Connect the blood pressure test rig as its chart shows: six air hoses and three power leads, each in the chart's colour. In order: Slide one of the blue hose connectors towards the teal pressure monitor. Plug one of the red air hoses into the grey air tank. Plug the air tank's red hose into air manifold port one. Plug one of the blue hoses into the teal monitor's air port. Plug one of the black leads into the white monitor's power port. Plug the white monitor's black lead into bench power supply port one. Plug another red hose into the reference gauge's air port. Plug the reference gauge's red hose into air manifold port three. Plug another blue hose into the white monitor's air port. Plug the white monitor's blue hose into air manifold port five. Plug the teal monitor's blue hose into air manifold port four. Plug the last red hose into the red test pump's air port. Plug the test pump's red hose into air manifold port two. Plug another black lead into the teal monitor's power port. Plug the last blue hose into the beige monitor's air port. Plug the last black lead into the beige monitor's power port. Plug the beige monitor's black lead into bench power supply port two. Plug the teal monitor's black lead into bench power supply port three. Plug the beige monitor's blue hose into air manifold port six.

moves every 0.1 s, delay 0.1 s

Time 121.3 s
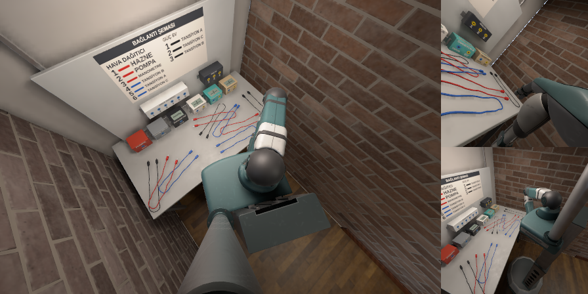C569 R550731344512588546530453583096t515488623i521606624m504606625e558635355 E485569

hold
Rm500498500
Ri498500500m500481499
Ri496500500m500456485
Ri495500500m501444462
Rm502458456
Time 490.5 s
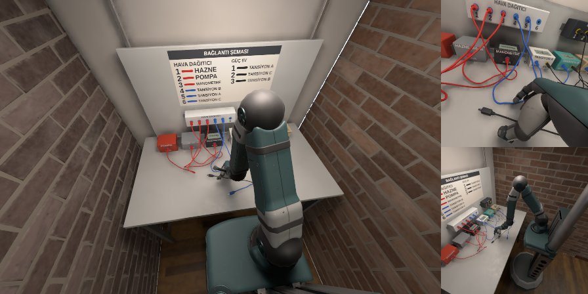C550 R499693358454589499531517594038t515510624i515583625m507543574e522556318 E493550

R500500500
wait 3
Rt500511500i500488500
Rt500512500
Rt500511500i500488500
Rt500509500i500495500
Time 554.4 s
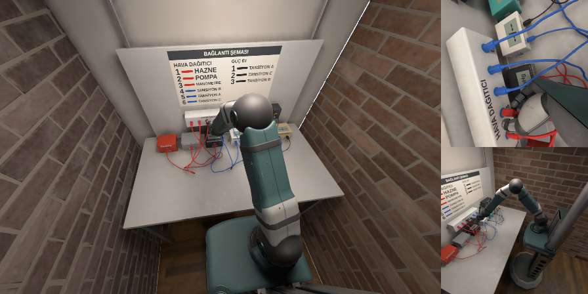C550 R480658426445513583530595506017t515524624i515569625m506544574e518561322 E493550

hold
hold
Rm500501501
hold
R500499501
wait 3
Rt500504500i500495500
hold
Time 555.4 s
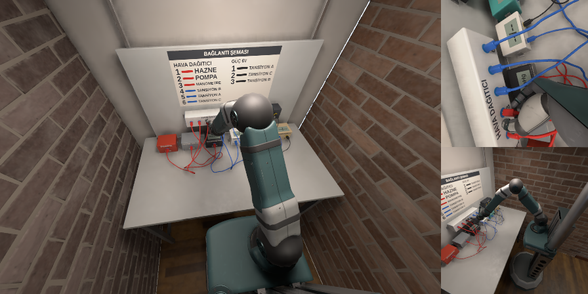C550 R480658426445513583530595506016t515525624i515568625m506544575e518561322 E493550

Rt500504500i500495500
Rt500504500i500495500m500499500
Rt500504500i500495500
Ri501495500
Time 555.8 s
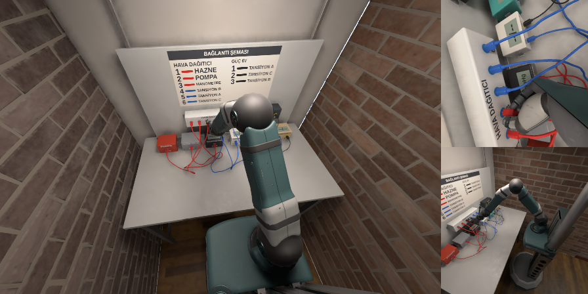C550 R480658426445513583530595506007t515530624i515562626m506543575e518561322 E493550

Rt500504500i500499500
Rt500504500
Rt500502500i500495499
Rt500506498i501490497m500500498
Rt501511497i503485496m500500497
Rt501513496i502485495m500500497
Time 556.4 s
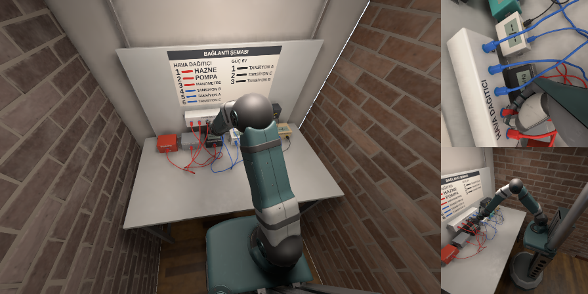C550 R480658426445513583530595505004t515533624i516559626m506543573e518561322 E493550

Ri502485495m500500497
R499500500t501513496i502485495m500500497
Rm500500497
Rt502514496i503485495m500500497
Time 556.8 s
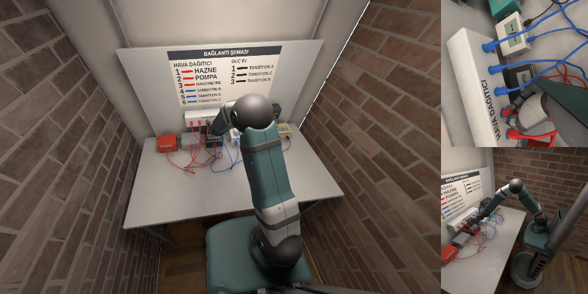C550 R480658426445513583530595505003t515533624i516558626m507543569e518561322 E493550

Ri503484494m500500497
Rm500500497
Rt501515495m500500497
hold
Rm500501498
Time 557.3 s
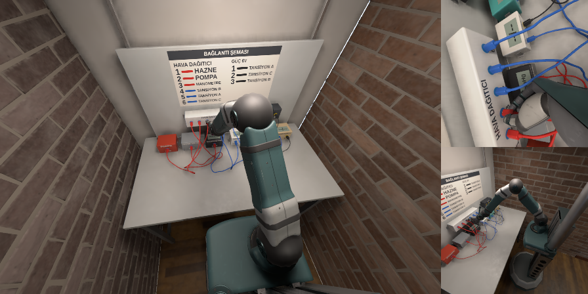C550 R480658426445513583531595505003t516533624i516558626m507544565e518561322 E493550

R500500500
hold
R500499501501499499500t502523491i504476489
R499498501502498498500t503533485i506467482
R499498503502498498500i507466482m500500499
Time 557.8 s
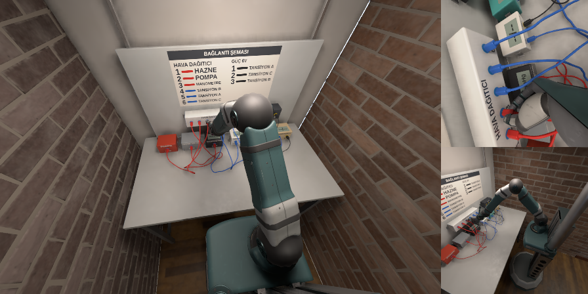C550 R480658426445513582531595506002t516534624i516558626m507545564e518561322 E493550

R498497504t504536482i508463479
R497497506t505537480i509461477
R497496507t505537480
R497496507i509460476
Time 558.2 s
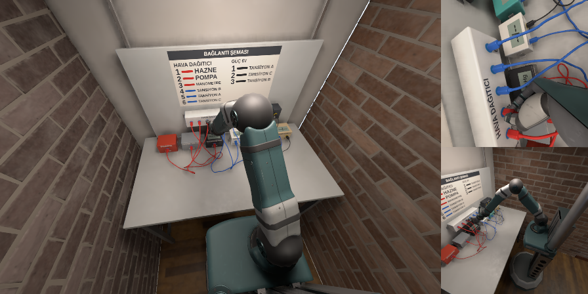C550 R480658427444513582533594507000t517536623i516559626m507545563e518561323 E493550

R498497507
R497497508
hold
R497498506
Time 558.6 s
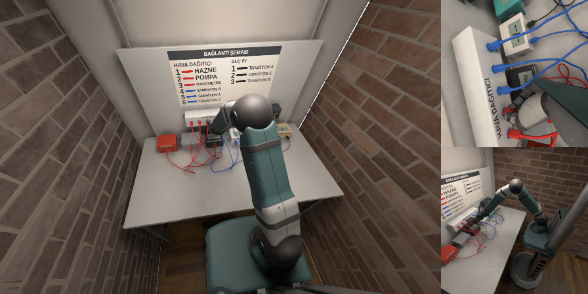C550 R480657428444513582533594507000t517537623i516559626m507545563e518561323 E493550

R499500504
R500502502
R500502500
R500502499
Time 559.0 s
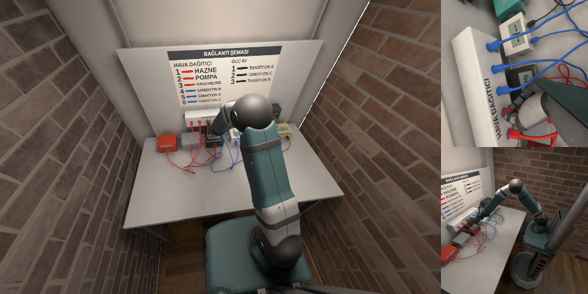C550 R480658427444513582533594508000t517537623i516559626m507545563e518561323 E493550

hold
hold
Rt502532484i508463479
Rt500515494i504481492m500500502
Rt498493500i500505499m500499508
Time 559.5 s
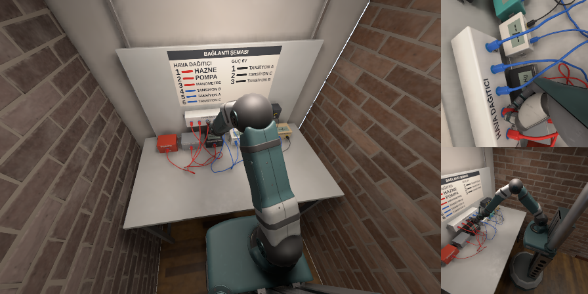C550 R480658427444512582533594508000t517536623i516559626m507545563e518561323 E493550

Rt498485501i499514499m500499510
R501500500t497484501i497516499m500499508
Ri498515500m500500502
Rt499496500m499500502
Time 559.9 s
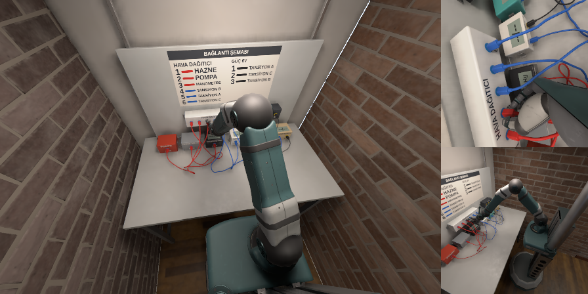C550 R480658427444512582533594508020t515522624i515572625m507543573e518561323 E493550

Ri499504500
Rt500501500
Ri500499500
R502499494i500498500
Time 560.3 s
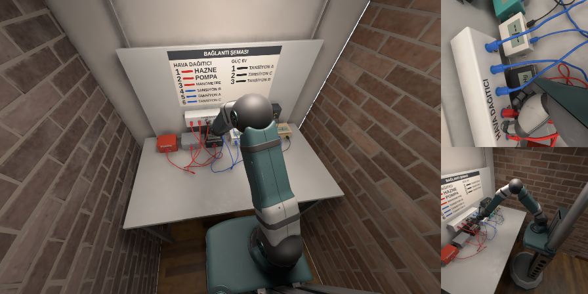C550 R480658427444512582533594508025t515521624i514578625m506543574e518561323 E493550

R507498485i500497500
R511497472i500497500
R513497458i500496500
R516498450500499499500
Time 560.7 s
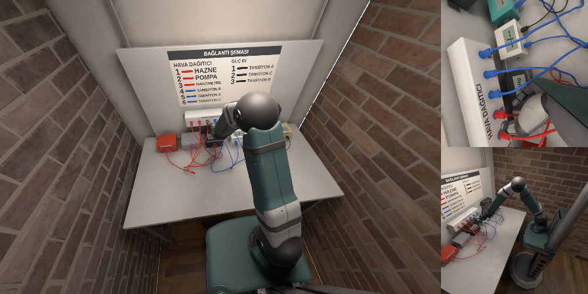C550 R484657415444512582533594508023t515521624i514575625m506543574e520555316 E493550

R522498448500499498500
R532498456500500496500i500499500
R545497470499502494500
R554497483499504492500
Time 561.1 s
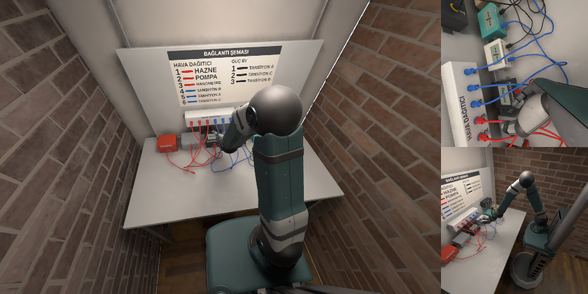C550 R498656397445516582538592508022t515521624i515573625m506543574e526547306 E493550

R559497492498505491500
R561497496498505490500
R562496496498505490500
R563496494497506491500i500499500
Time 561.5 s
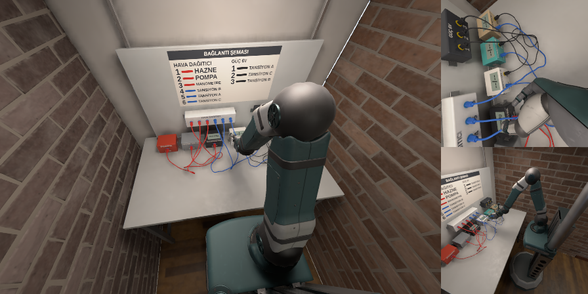C550 R523655394453525585550586503022t515521624i515574625m506543574e535544301 E493550

R563496493496506491500
R563497490496506491500
R562497487496505491500
R562496484495505492500
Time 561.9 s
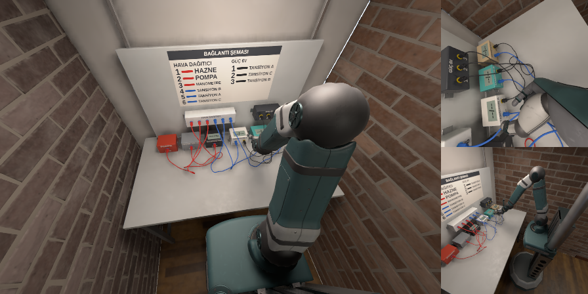C550 R548654389463535586561579494022t515521624i515573625m506543574e542542295 E493550

R561496481494506492500
R560496477494505492500
R559497473494505493500
R557496470493505493500
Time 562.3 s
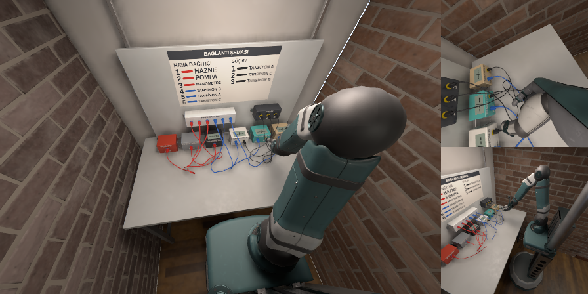C550 R572653380474546585568571483022t515521624i515573625m506543574e546540289 E493550

R555496467493505494500
R553496464493505494500
R552497461492505495500
R549497458491505496500
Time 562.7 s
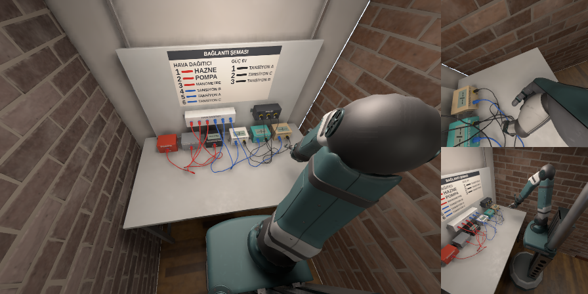C550 R593652365483556581572563471022t515521624i515573625m506543574e548538282 E493550

R546496455491505496500
R543496452491504496500
R540496450491504497500
R537496448491504498500
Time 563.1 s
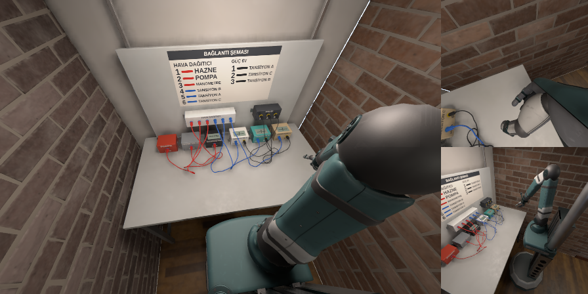C550 R610651346490567574573555460022t515521624i515573625m506543574e548537275 E493550

R534496445491504499500
R530496446492504499500
R524497450493503500500
R518497458494503500500
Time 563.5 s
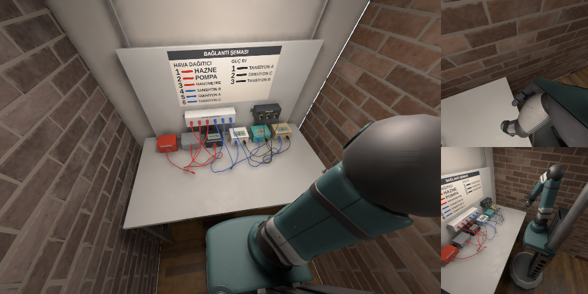C550 R621650325495575566571549450022t515521624i515573625m506543574e546537271 E493550

R513497469495502500500
R508499480
hold
R502500496
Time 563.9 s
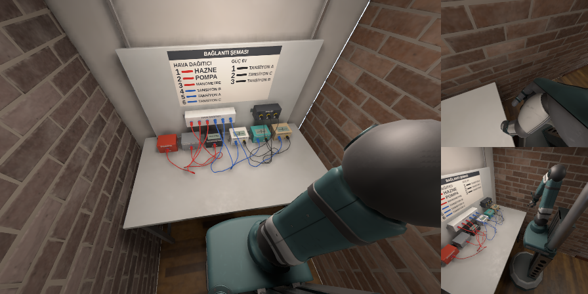C550 R624649316496578563570547447022t515521624i515573625m506543574e545537269 E493550

hold
hold
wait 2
R501500500
hold
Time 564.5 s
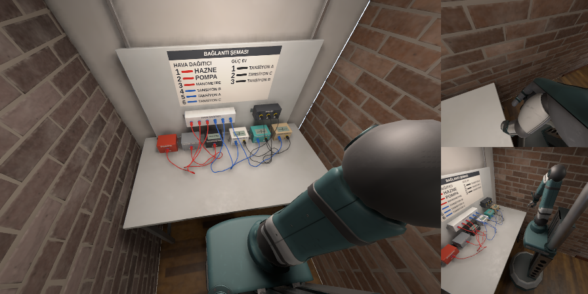C550 R624649316496578563570547446022t515521624i515573625m506543574e545537269 E493550

hold
hold
hold
hold
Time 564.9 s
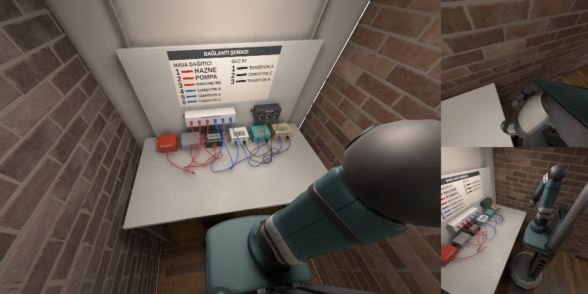C550 R625649316496578563570547446022t515521624i515573625m506543574e545537269 E493550

hold
hold
hold
hold
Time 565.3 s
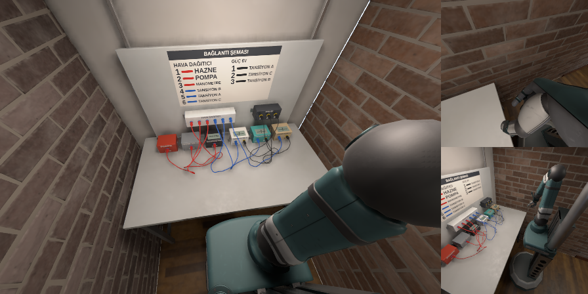C550 R625649316496578563570547446022t515521624i515573625m506543574e545537269 E493550

done
